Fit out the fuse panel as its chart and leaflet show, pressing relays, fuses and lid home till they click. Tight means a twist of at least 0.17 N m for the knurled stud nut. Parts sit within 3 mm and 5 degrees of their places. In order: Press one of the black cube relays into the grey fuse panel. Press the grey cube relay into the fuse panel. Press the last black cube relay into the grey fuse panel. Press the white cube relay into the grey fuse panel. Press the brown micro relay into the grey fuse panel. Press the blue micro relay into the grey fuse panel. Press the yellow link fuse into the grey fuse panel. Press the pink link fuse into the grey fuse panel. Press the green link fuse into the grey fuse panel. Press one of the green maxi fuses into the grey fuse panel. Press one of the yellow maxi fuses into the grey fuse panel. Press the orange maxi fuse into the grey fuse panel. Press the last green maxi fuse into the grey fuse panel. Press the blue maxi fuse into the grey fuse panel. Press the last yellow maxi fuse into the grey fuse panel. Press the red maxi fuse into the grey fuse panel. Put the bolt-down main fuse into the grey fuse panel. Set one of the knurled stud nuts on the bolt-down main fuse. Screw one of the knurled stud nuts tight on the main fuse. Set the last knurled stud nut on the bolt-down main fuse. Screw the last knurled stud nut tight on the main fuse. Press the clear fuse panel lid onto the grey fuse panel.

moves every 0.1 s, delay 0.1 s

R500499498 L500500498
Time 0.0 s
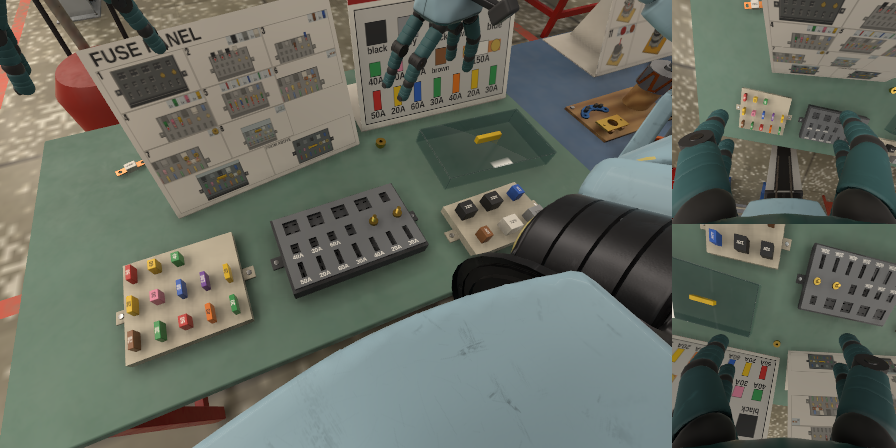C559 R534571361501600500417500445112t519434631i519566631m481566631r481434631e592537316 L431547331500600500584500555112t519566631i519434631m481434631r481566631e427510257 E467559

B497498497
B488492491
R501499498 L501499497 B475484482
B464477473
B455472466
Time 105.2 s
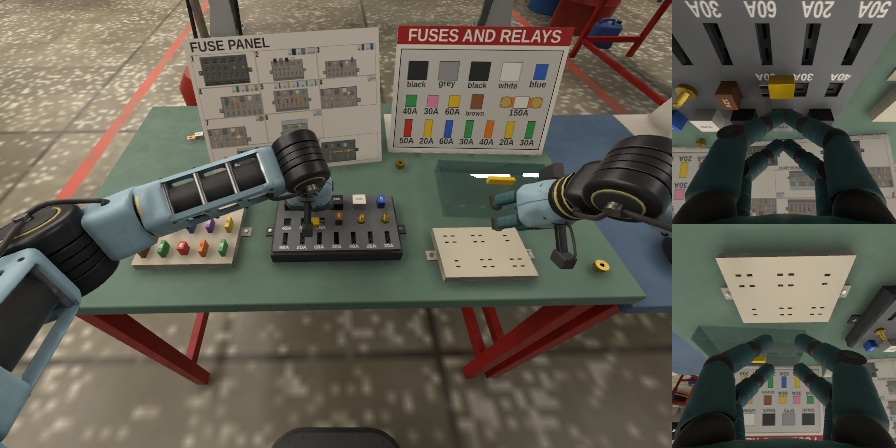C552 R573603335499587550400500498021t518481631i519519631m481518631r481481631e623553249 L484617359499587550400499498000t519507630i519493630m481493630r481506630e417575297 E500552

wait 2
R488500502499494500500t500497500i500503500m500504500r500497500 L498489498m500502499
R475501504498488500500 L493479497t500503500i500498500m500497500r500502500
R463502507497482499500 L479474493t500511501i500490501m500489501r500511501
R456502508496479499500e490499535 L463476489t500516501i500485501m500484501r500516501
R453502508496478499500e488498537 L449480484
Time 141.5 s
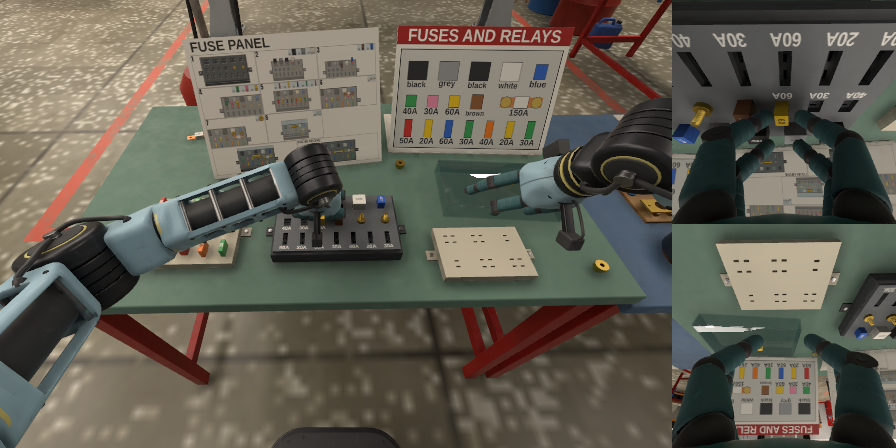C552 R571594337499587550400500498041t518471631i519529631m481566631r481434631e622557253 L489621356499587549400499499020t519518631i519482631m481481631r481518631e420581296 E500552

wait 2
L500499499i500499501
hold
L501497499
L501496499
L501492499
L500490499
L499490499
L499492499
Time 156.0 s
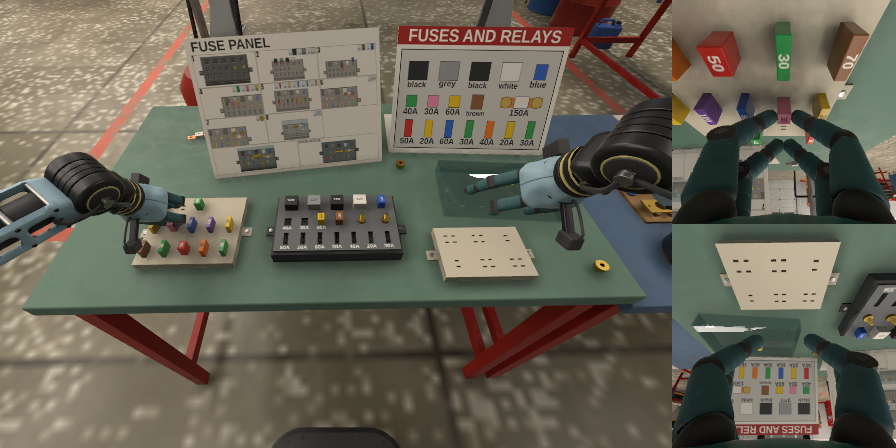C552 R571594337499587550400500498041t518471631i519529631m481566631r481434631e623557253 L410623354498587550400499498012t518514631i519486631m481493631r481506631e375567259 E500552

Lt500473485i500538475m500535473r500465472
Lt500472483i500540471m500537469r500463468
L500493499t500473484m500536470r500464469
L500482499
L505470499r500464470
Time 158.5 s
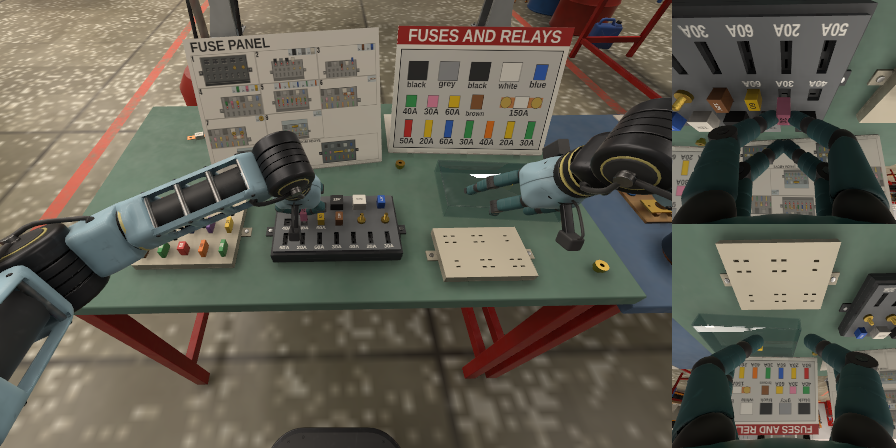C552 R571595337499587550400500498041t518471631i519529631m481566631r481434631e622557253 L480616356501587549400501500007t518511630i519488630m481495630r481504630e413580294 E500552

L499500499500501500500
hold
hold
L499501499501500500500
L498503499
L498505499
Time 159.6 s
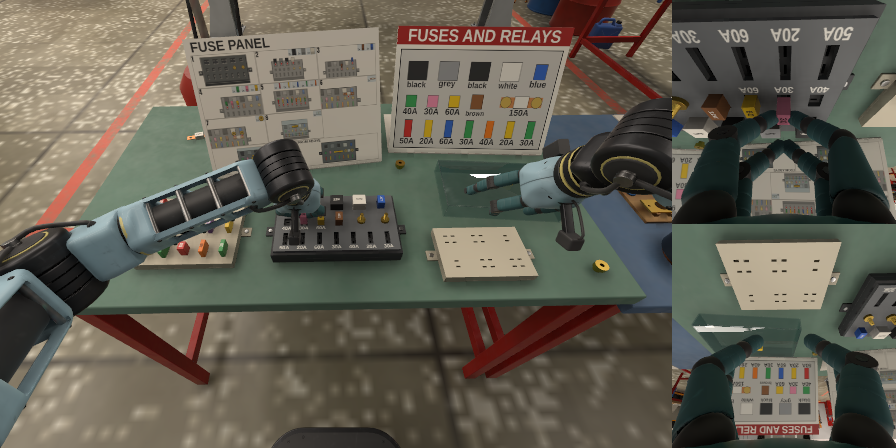C552 R571595337499587550400500498041t518471631i519529631m481566631r481434631e622557253 L480619356501587550400501501007t518511630i519488630m481495630r481504630e412581293 E500552

L499503499
hold
hold
L499504499
L499507499
L499509499e499500500
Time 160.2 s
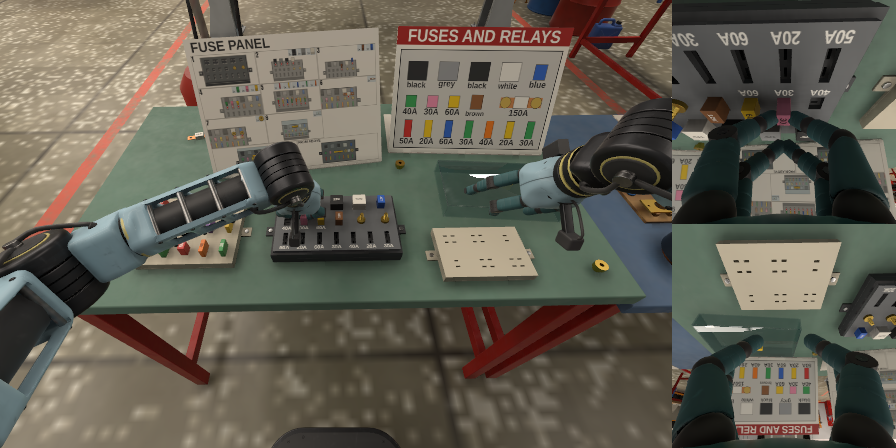C552 R571595337499587550400500498041t518471631i519529631m481566631r481434631e622557254 L480620356501587550400501501007t518511630i519488630m481495630r481504630e412581293 E500552

L499511500
L498512500
L499513500
hold
L499508499t501473484i500539472
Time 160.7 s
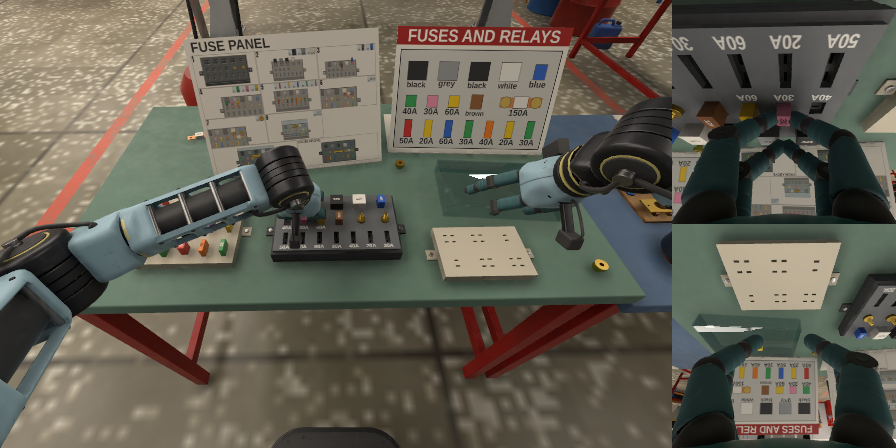C552 R571594337499587550400500498041t518471631i519529631m481566631r481434631e622557254 L480621356501586550400501501007t518511630i519488630m481495630r481504630e412581294 E500552

L499505499
L499501499
L499498499
L499496499
hold
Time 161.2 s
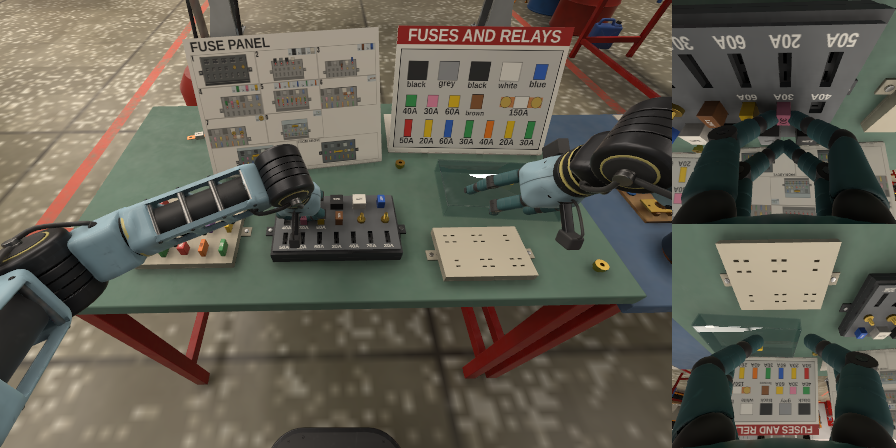C552 R571594337499587550400500498041t518471631i519529631m481566631r481434631e622557253 L480621356501587550400501501007t519511630i519488630m481495630r481504630e412581293 E500552

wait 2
Lt500479489i500532480m500529479r500471479
Lt500493497i500512495m500511494r500489494
Lt500501500i500499500m500499500r500501500
Lt500503500i500497500m500497500r500503500
Lt500505500i500495500m500495500r500505500
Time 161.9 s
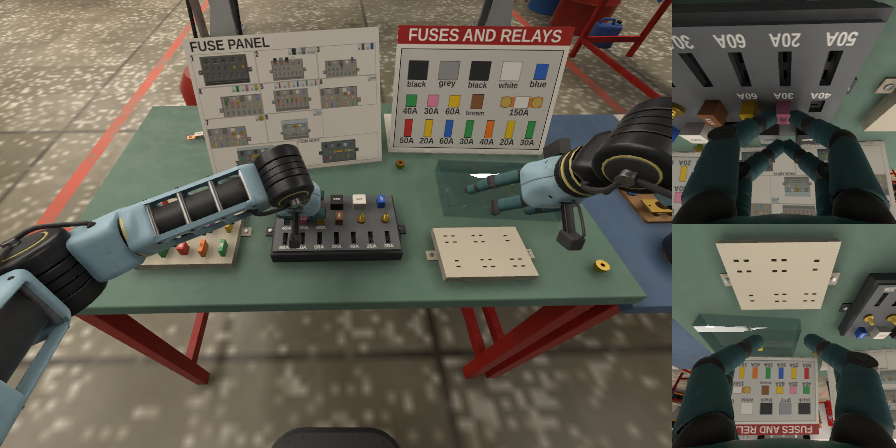C552 R571594337499587550400500498041t518471631i519529631m481566631r481434631e622556253 L480620355501586550400501501011t519513630i519486631m481493630r481506630e412580293 E500552

Lt500508500i500492500m500489500r500512500
Lt500507501i500494500m500489501
Lt500503501i500498500r500509501
hold
hold
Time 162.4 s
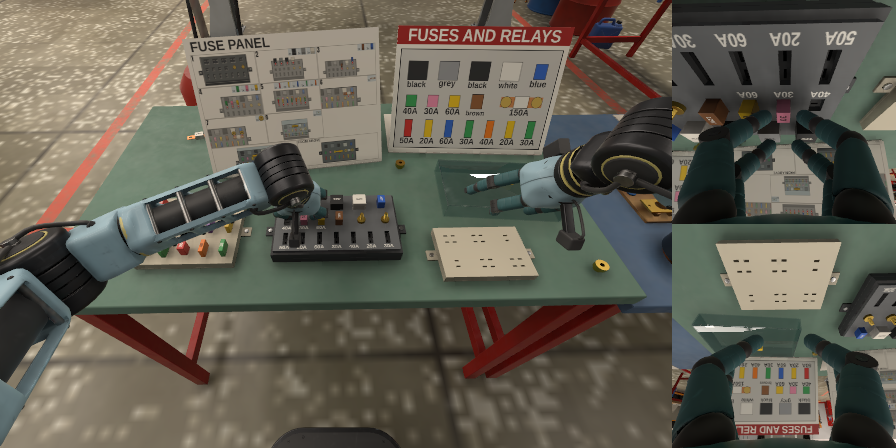C552 R571594337499587550400500498041t518471631i519529631m481566631r481434631e622557253 L480620356501587550400501501024t519520631i519480631m481481631r481519631e412580293 E500552

L499498499m500498500
L497489499r500501500
L492479501m500499500
L477478504
L459482508500499500500
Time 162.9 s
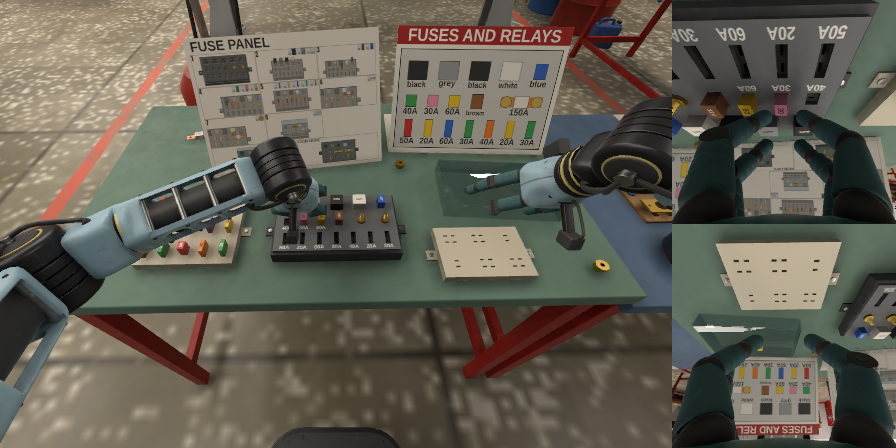C552 R571594337499587550400500498041t518471631i519529631m481566631r481434631e622557253 L478615356501587550400501501024t519520631i519480631m481480631r481520631e410579293 E500552

L444490511
L435495514
L432498514
L431499515500499501500
L431499514e468487477
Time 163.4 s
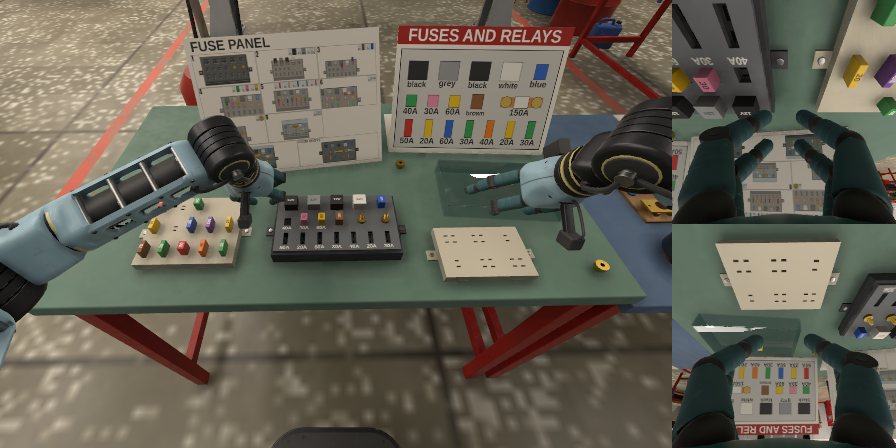C552 R571594337499587550400500498041t518471631i519529631m481566631r481434631e623557253 L454613362501587550400501500024t519520631i519480631m481480631r481520631e396575285 E500552

L430499514
L430499514500499501500
L432501514
L441510512
L453520509501499501500
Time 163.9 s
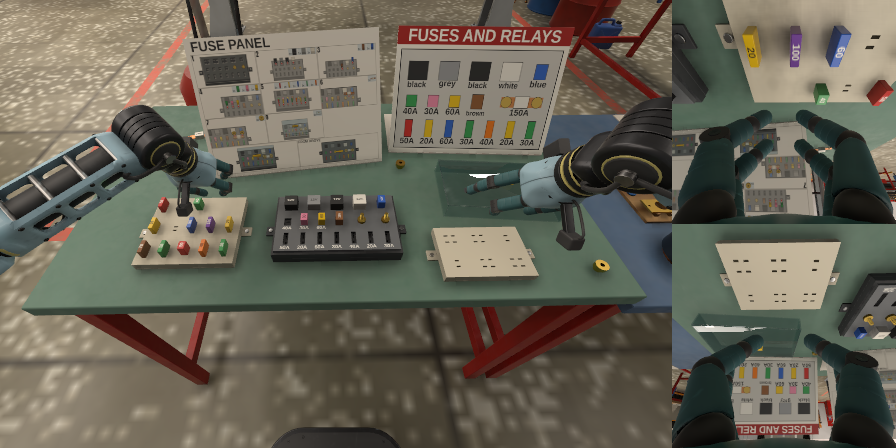C552 R571594337499587550400500498041t518471631i519529631m481566631r481434631e623557253 L427614368499587549400500499024t519520631i519480631m481480631r481520631e386571276 E500552

L470526506
L485526502
L494518500
L498510499
hold
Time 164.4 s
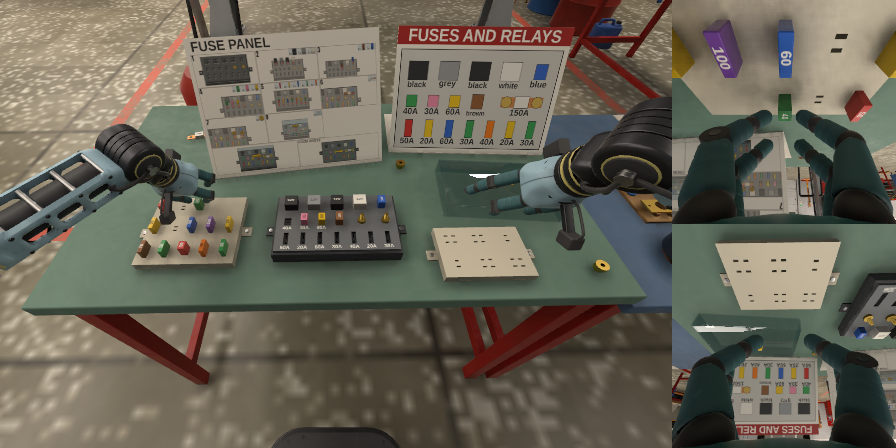C552 R571594337499587550400500498041t518471631i519529631m481566631r481434631e623557253 L420623369498587550400499498024t519520631i519480631m481480631r481520631e385573274 E500552

hold
hold
Lt500495500i500504500m500505500r500495500
hold
Lt500495500i500504500m500505500r500495500
Lt500495500i500504500m500505500r500495500
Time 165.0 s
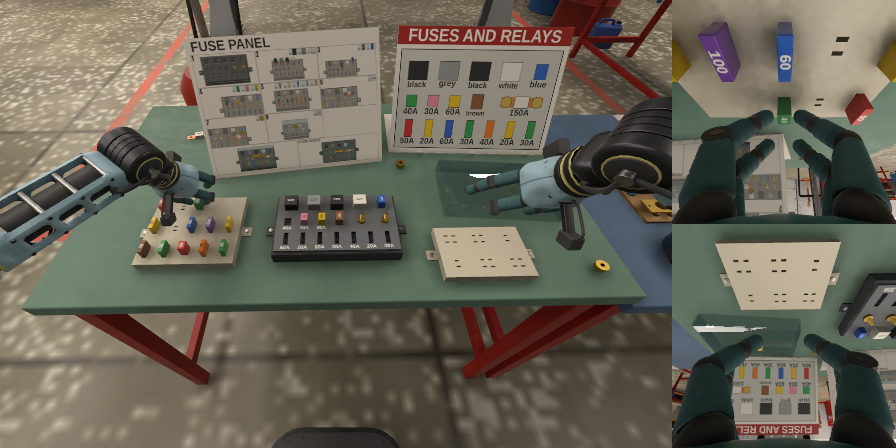C552 R571594337499587550400500498041t518471631i519529631m481566631r481434631e623557253 L420623369498586550400499498017t519516631i519483631m481484631r481516631e385573274 E500552

Lt500495500i500504500m500505500r500495500
Lt500495500i500504500m500505500r500495500
Lt499500500i500499500m500505500r500495500
Lm500505500r500495500
Lm500505500r500495500
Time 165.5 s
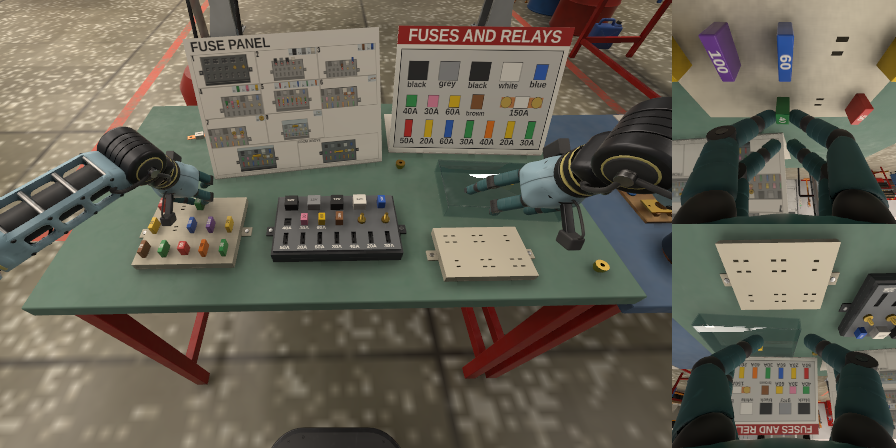C552 R571594337499587550400500498041t518471631i519529631m481566631r481434631e623557253 L420623369498586550400499498012t519512632i519484631m481490631r481510631e385573274 E500552

Lm500505500r500495500
Lt500488495i500517493m500515492r500485492
Lt501477488i500533482m500529480r500471480
L500498499t501471482i500541471m500538467r500462467
L500489499m500537469r500463469
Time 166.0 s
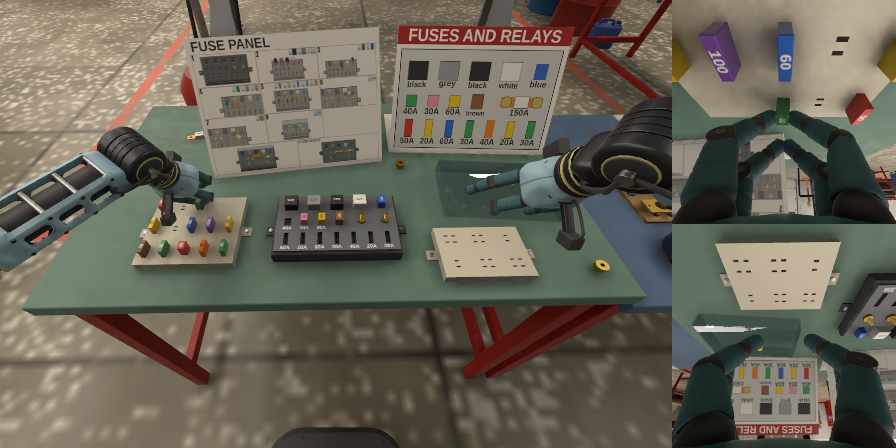C552 R571594337499587550400500498041t518471631i519529631m481566631r481434631e623557253 L420623369498586550400499498008t519510630i519486630m481495630r481505630e385573274 E500552

L501478499t500473483
L506465497r500464469
L513459495500500499500t499474484
L529467491
L545480487500501498500
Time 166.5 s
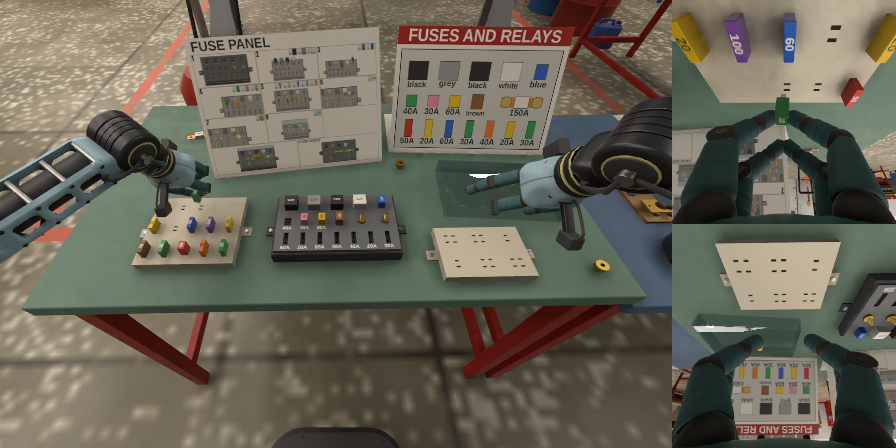C552 R571594337499587550400500498041t518471631i519529631m481566631r481434631e623557253 L422612368499586550400499498007t518509630i519486630m481495630r481505630e385570275 E500552

L557491484e514503516
L562497483500501498500e518505519
L564499482500501498500e521506521
L564500482
L564499481500501498500
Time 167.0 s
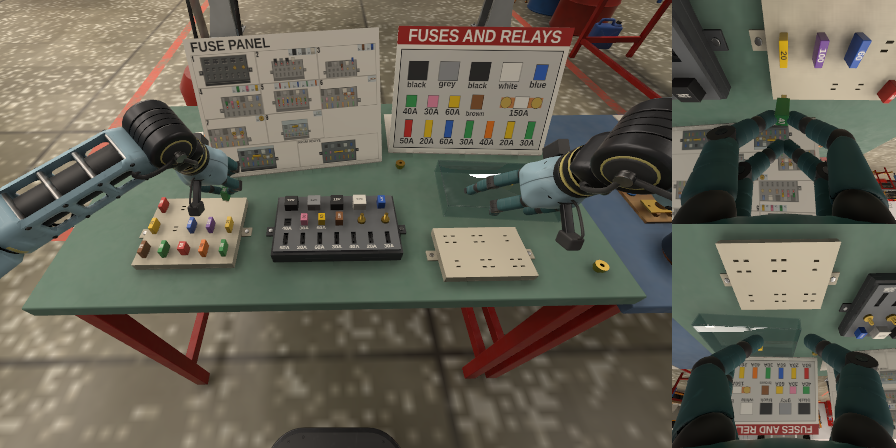C552 R571594337499587550400500498041t518471631i519529631m481566631r481434631e623557253 L444609363501586550400502499007t518509630i519486630m481495630r481505630e391572282 E500552

L563500482500501498500
L558504483499501497500
L550510485
L534516489
L518519493500501499500
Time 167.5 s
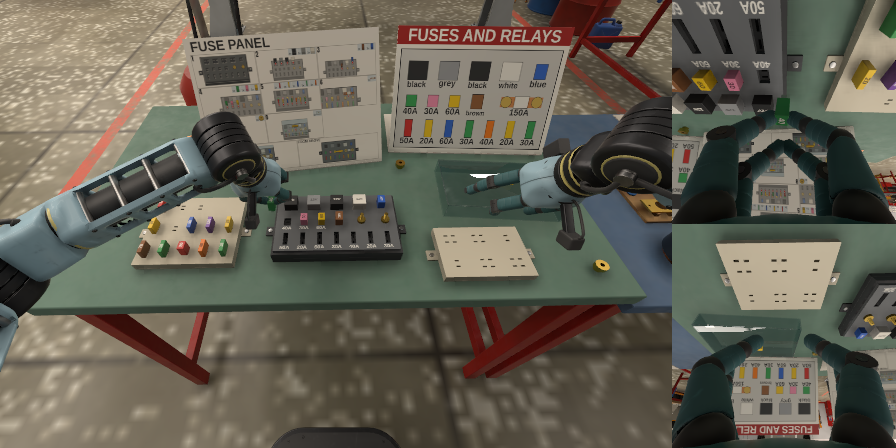C552 R571594337499587550400500498041t518471631i519529631m481566631r481434631e622557253 L468611356503587550400504500007t518509630i519486630m481495630r481505630e402577289 E500552

L506515497
hold
L500503499
hold
hold
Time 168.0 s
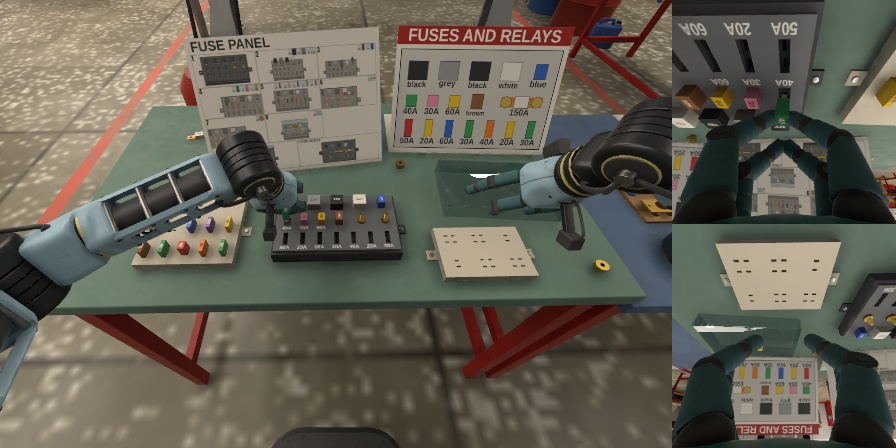C552 R571594337499587550400500498041t518471631i519529631m481566631r481434631e623557253 L471616356504587550400505501007t518509630i519486630m481495630r481505630e403579289 E500552

hold
L499501498500498499500
L498503498500496499500
L498506498
L498508499
L499509499
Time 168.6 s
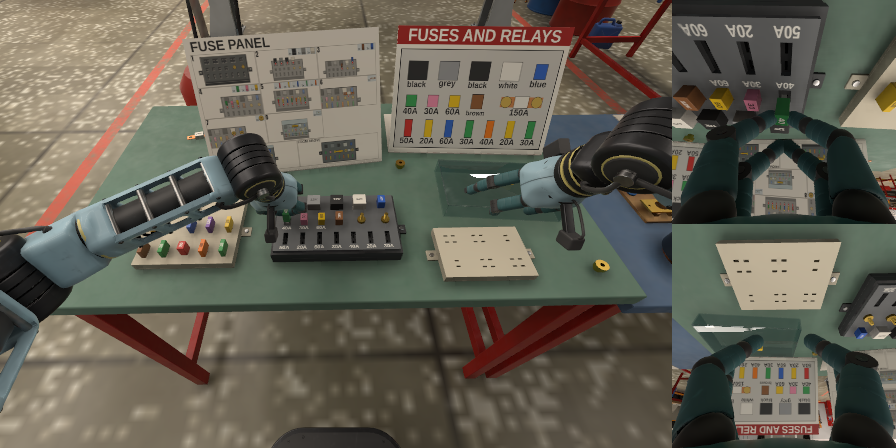C552 R571594337499587550400500498041t518471631i519529631m481566631r481434631e622557253 L471617355504587550400505498007t518509630i519486630m481495630r481505630e403579289 E500552

L499510499
hold
hold
hold
hold
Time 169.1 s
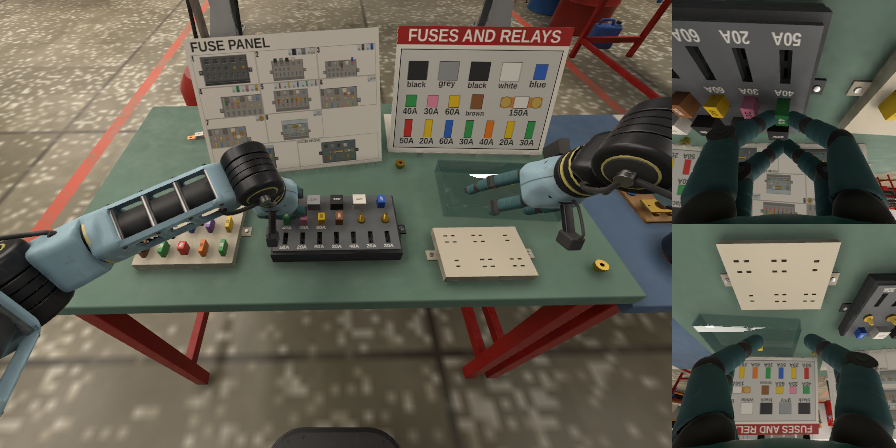C552 R571594337499587550400500498041t518471631i519529631m481566631r481434631e622557254 L470619355503587550400505497007t518509630i519486630m481495630r481505630e403580289 E500552

L499505500t501475485i500540470
L499507500
L499510499
L499512499
L499513499
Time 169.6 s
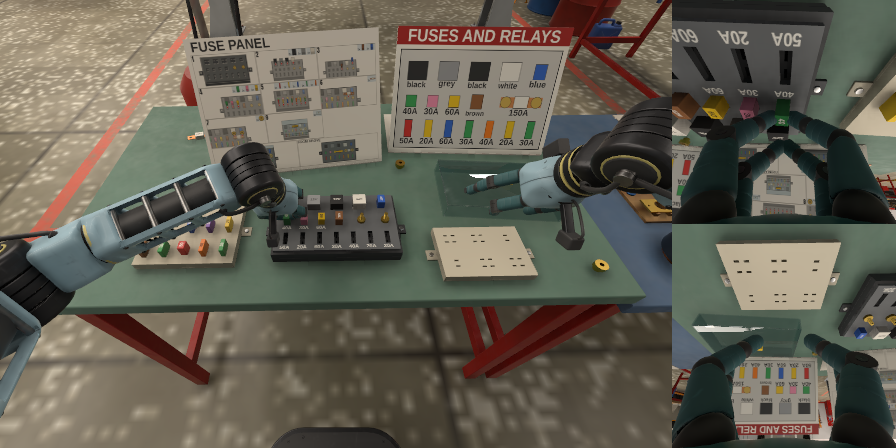C552 R571594337499587550400500498041t518471631i519529631m481566631r481434631e622557254 L471620356504587550400506497007t518509630i519486630m481495630r481505630e403581289 E500552

L499513500
hold
L499509499500500500500t501473483i500539472
L499505500
L499502500
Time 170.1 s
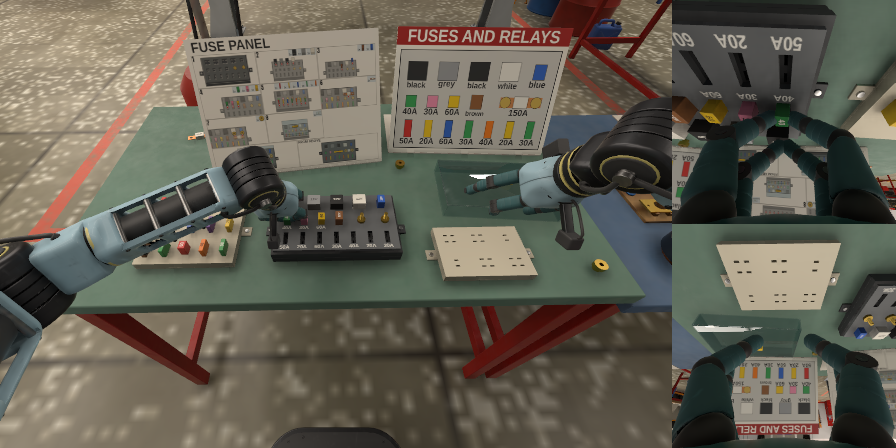C552 R571594337499587550400500498041t518471631i519529631m481566631r481434631e622557254 L470621356504587550400506497007t518509629i519486630m481495630r481505630e403581289 E500552

L499499499
L499497499
L499497499
hold
hold
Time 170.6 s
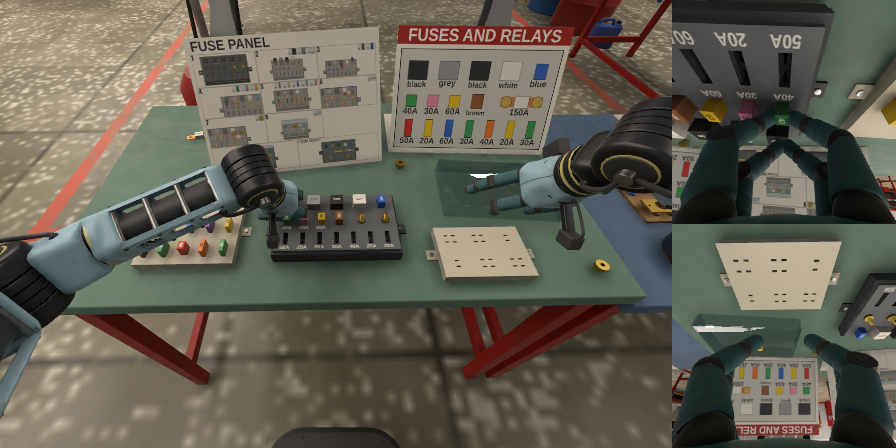C552 R571594337499587550400500498041t518471631i519529631m481566631r481434631e622557253 L470621355504587550400506498007t519509629i519486630m481495630r481505630e403581288 E500552

Lt500480489i500532481m500529479r500471479
Lt500493497i500512495m500511494r500489494
Lt500501500i500499500m500499500r500501500
Lt500503500i500497500m500497500r500503500
Lt500504500i500495500m500495500r500505500
Lt500507500i500494500m500490500r500510500
Lt500506501
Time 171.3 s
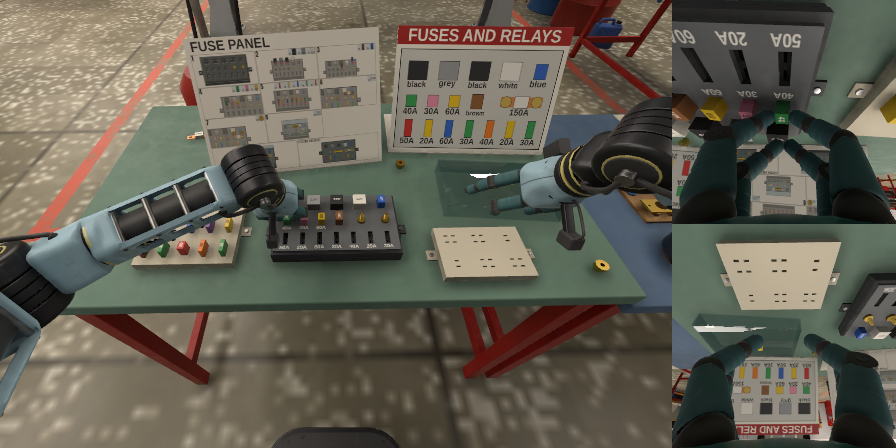C552 R571594337499587550400500498041t518471631i519529631m481566631r481434631e622557253 L470620355504586550400506497016t519514630i519482631m481491630r481509631e403581288 E500552

Lt500503501i500500501r500507500
Li500503500m500496500r500504500
hold
L500498499i500502500
L499489498e499493503
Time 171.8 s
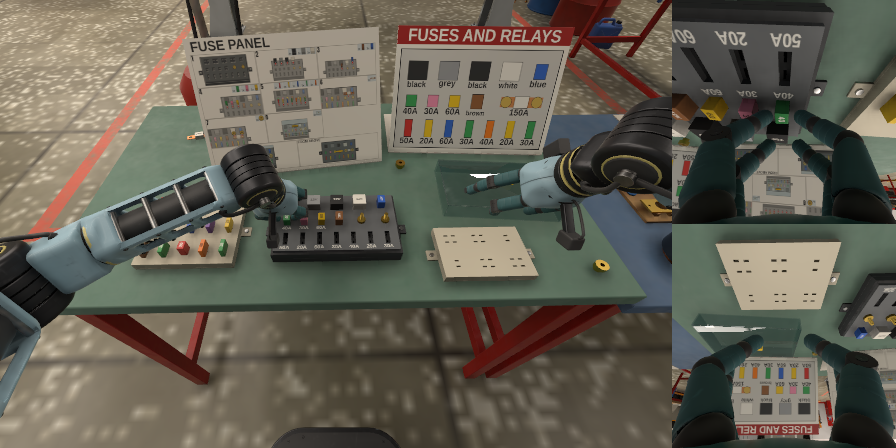C552 R571594337499587550400500498041t518471631i519529631m481566631r481434631e622557253 L470620355504587550400506497020t519518631i519481631m481482631r481518631e403581288 E500552

L495480497
L482478490500500501500
L468481483500500502500
L454489476500500503500
L446494472500500503500
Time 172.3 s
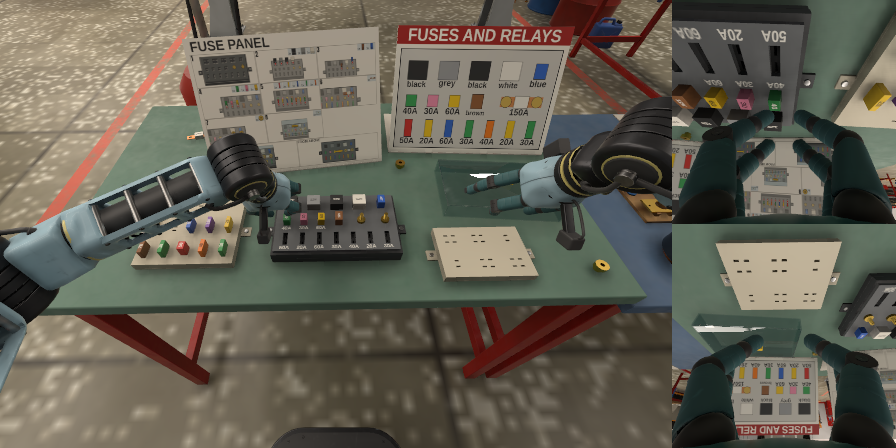C552 R571594337499587550400500498041t518471631i519529631m481566631r481434631e622557253 L465614352503586550400504497020t519518631i519482631m481482631r481518631e396577285 E500552

L442498470500500503500
L443502470499501503500
L452512474499500503500
L464523480499500503500
L479529488
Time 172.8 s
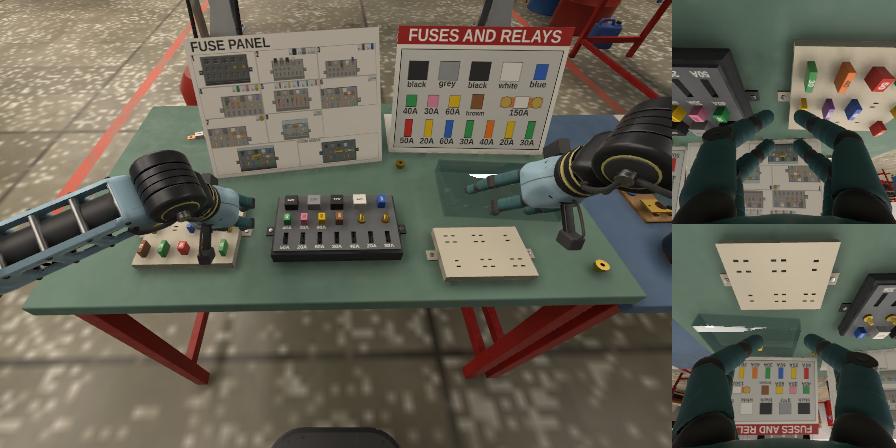C552 R571594337499587550400500498041t518471631i519529631m481566631r481434631e623557253 L444615342500586550400501498020t519518631i519482631m481482631r481518631e381572269 E500552

L489527494
L496519497
hold
hold
hold
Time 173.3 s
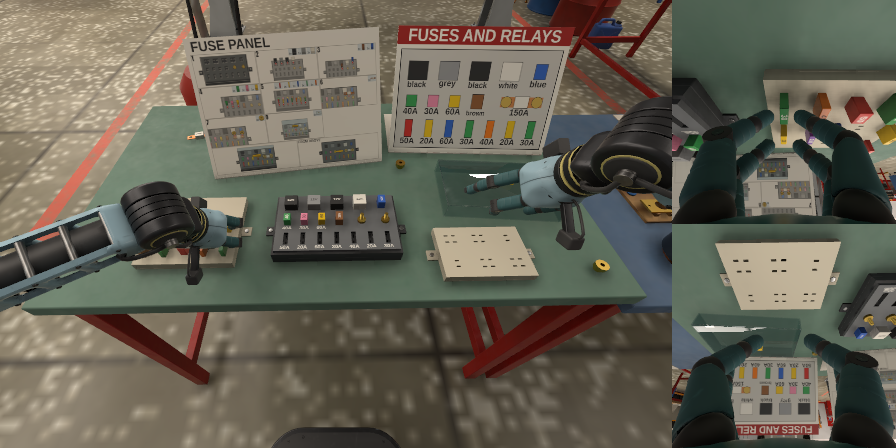C552 R571594337499587550400500498041t518471631i519529631m481566631r481434631e623557253 L440623340498587550400499498020t519518631i519482631m481482631r481518631e380573266 E500552

hold
hold
Lt500495500i500505500m500504500r500496500
hold
Lt500495500i500505500r500496500
Lt500495500i500505500m500504500r500496500
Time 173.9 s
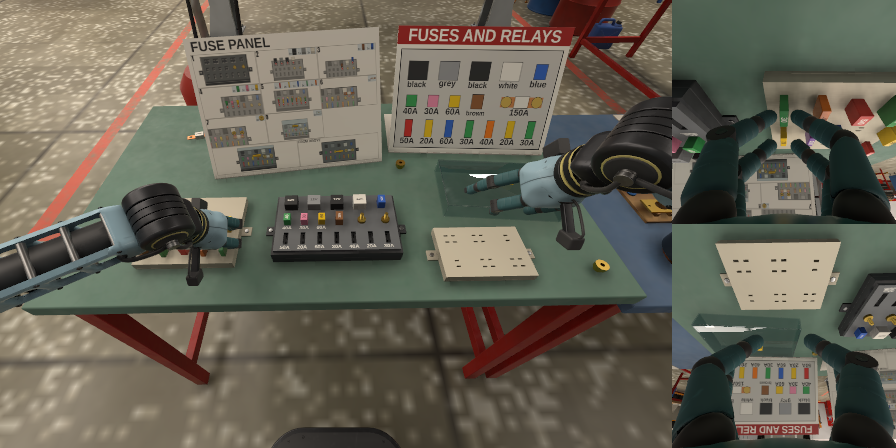C552 R571594337499587550400500498041t518471631i519529631m481566631r481434631e623557253 L440623340498587550400499498010t519513631i519487631m481486631r481514631e380573266 E500552

Lt500495500i500505500m500504500r500496500
Lt500495500i500505500m500504500r500496500
Lt500501500i500500499m500504501r500496501
Li500500499m500504500r500496500
Lm500504500r500495500
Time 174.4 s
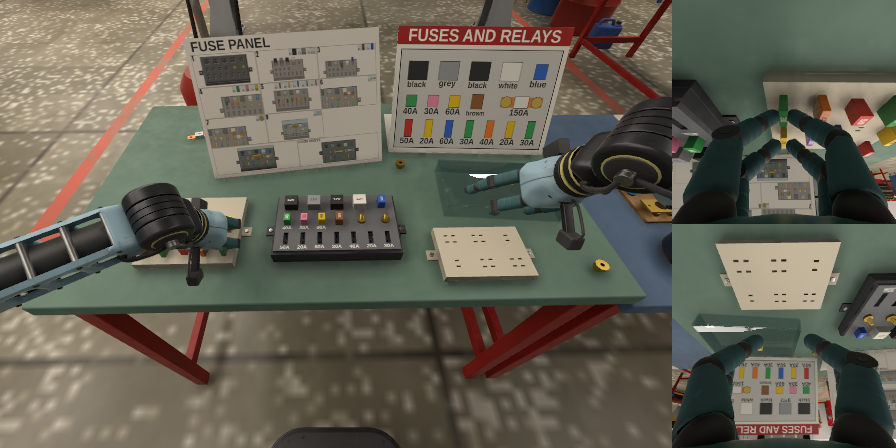C552 R571594337499587550400500498041t518471631i519529631m481566631r481434631e623557254 L440623340498587550400499498008t519511632i519488631m481491631r481509631e380573266 E500552

Lm500505500r500495500
Lt500488495i500516493m500515493r500485493
Lt500478488i500531481m500529480r500471480
Lt500471482i500540470m500538468r500462468
Lm500536469
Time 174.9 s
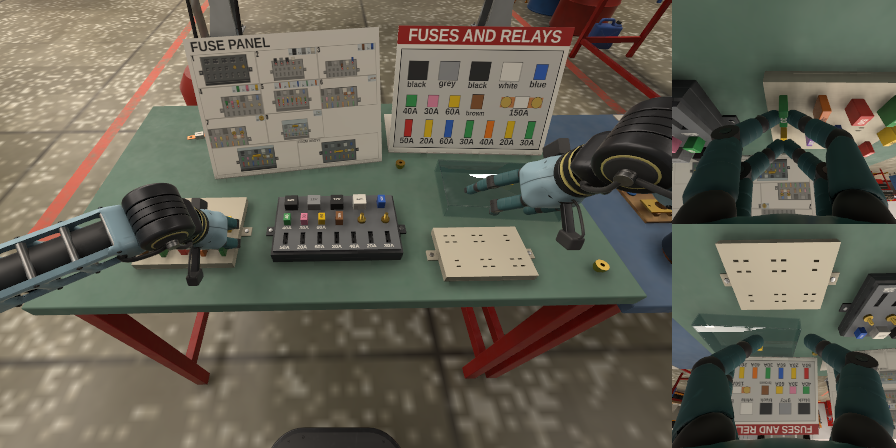C552 R571594337499587550400500498041t518471631i519529631m481566631r481434631e623557253 L440623340498587550400499498002t519508630i519490630m481495630r481505630e380573266 E500552

L500493499t499474484r500464469e499494502
L500482499
L504468499
L512459500
L528461501
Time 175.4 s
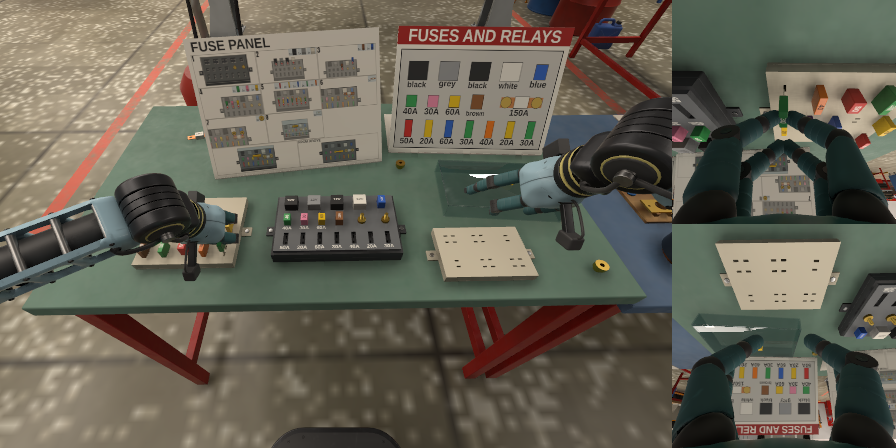C552 R571594337499587550400500498041t518471631i519529631m481566631r481434631e623557253 L441616340498587550400499498002t518508630i519490630m481495630r481505630e380571268 E500552

L546473503500501499500
L561487504
L569495504
L572498504500500499500e554514546
L572499503e557510542
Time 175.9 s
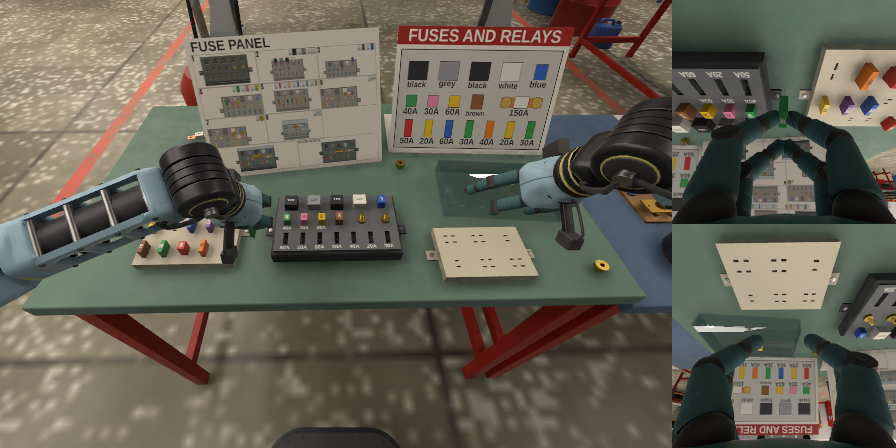C552 R571594337499587550400500498041t518471631i519529631m481566631r481434631e622557253 L463609341499587549400500498002t518508630i519490630m481495630r481505630e395576284 E500552

L572499503501500498500
L572499503
L572499503501501498500
L572499504
L572499503501501498500
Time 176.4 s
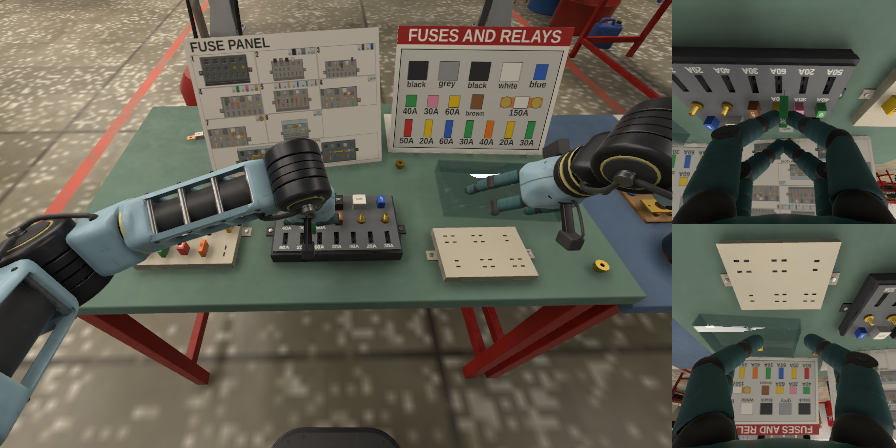C552 R571594337499587550400500498041t518471631i519529631m481566631r481434631e622557253 L492609343501587549400502498002t518508630i519490630m481495630r481505630e420578297 E500552

L572499503
L569501503501501498500
L565505503
L551512502501501498500
L532519501t501475484i499539469
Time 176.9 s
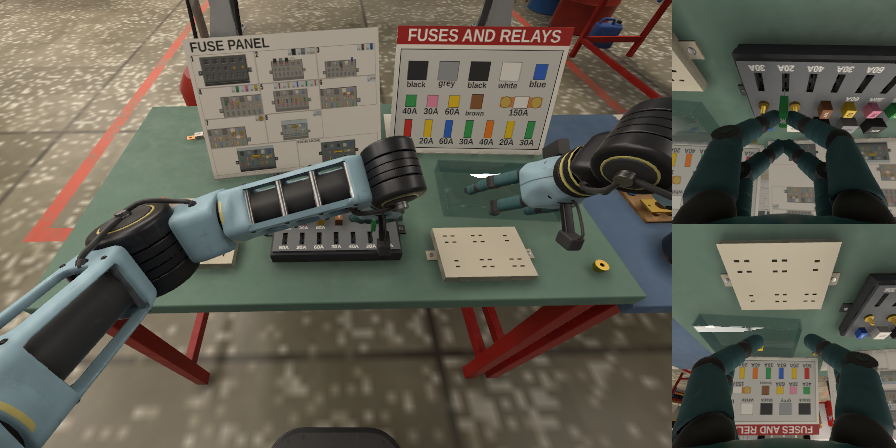C552 R570594337499587550400500498041t518471631i519529631m481566631r481434631e622557253 L519611345502587550400503499002t518508630i519490630m481495630r481505630e445577300 E500552

L515519500
L504514500
hold
L499502500500500499500
L499500499
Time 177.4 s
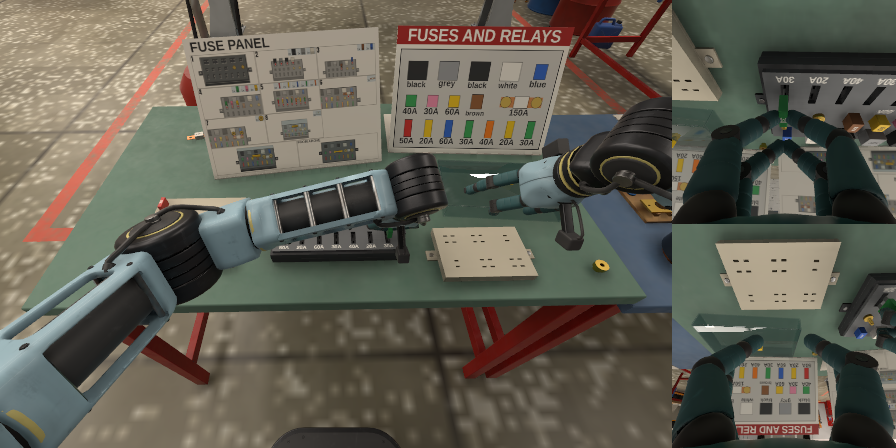C552 R570594337499587550400500498041t518471631i519529631m481566631r481434631e622557253 L523616345503586550400504499002t519508630i519490630m481495630r481505630e448578299 E500552

hold
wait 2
L498499499
L497499499
hold
hold
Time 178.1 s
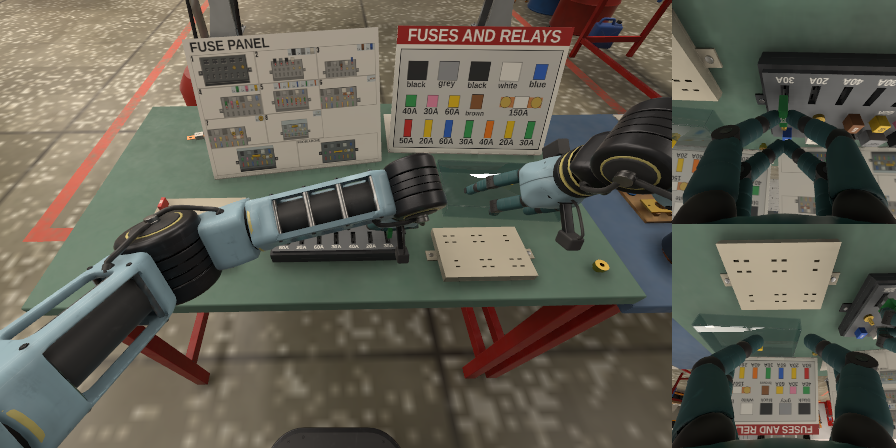C552 R570594337499587550400500498041t518471631i519529631m481566631r481434631e622557253 L523616345503587550400504499002t519508630i519490630m481495630r481505630e447578299 E500552

hold
hold
L499501499501499501500
L499503499501498501500
L499505499
L499506499
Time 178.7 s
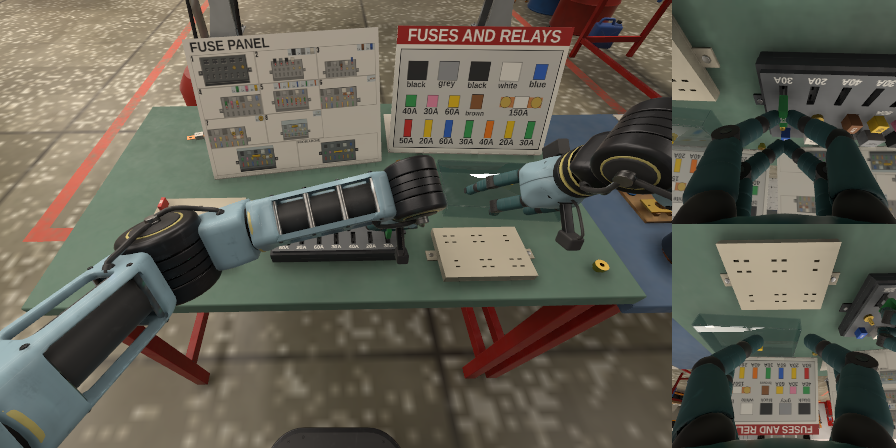C552 R570594337499587550400500498041t518471631i519529631m481566631r481434631e622557253 L523617346502586551400503498002t519508630i519490630m481495630r481505630e448579299 E500552

L499508499
L499509499
L499507499
L499505499500500501500
hold
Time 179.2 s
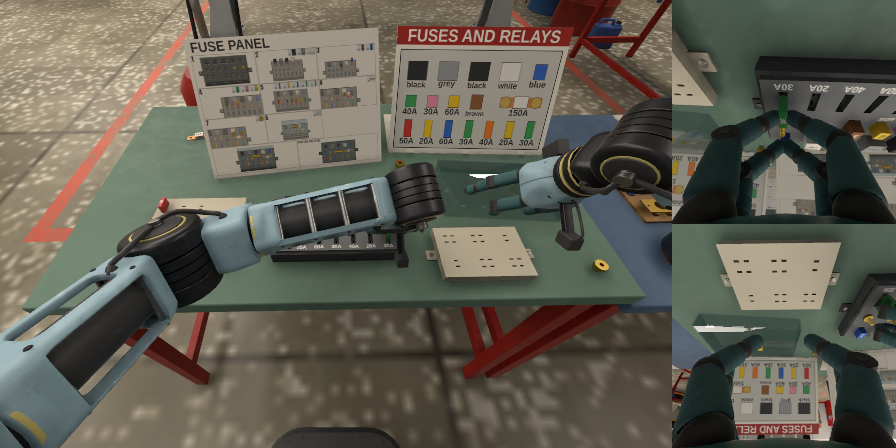C552 R570594337499587550400500498041t518471631i519529631m481566631r481434631e622557254 L523619346502586551400503497002t519508629i519490630m481495630r481505630e448580299 E500552

hold
hold
Lt500476485i499539469
L498501500
L499496501499500500500
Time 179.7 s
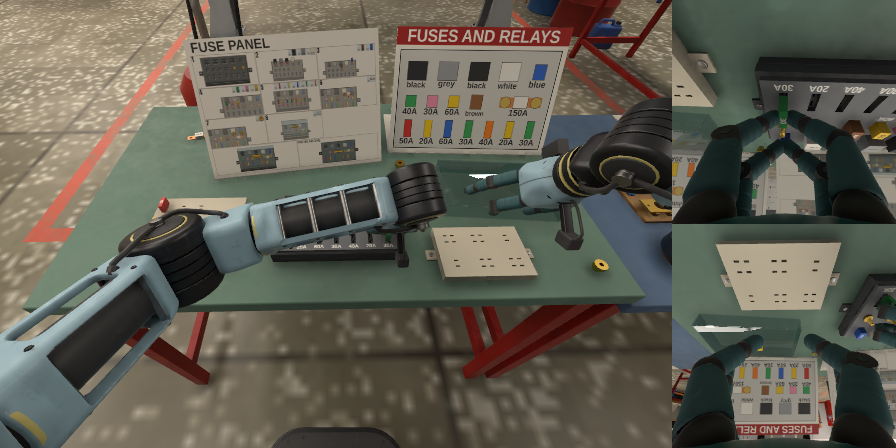C552 R570594337499587550400500498041t518471631i519529631m481566631r481434631e622557254 L523619346501586551400503497002t519508629i519490630m481495630r481505630e449579299 E500552

L499494501
L499494500
hold
hold
hold
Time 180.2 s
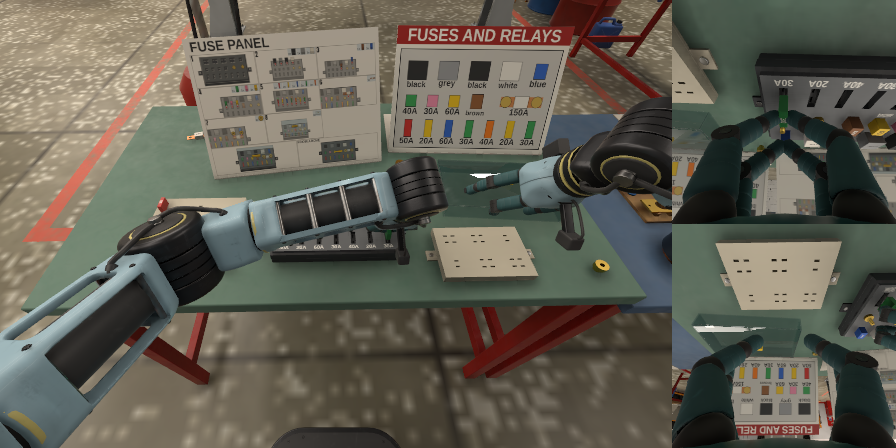C552 R570594337499587550400500498041t518471631i519529631m481566631r481434631e622557253 L523617345501587550400503497002t519508629i519490630m481495630r481505630e449579299 E500552

hold
hold
L499501499502501500500t500475486i499539468
L500502499503502500500
hold
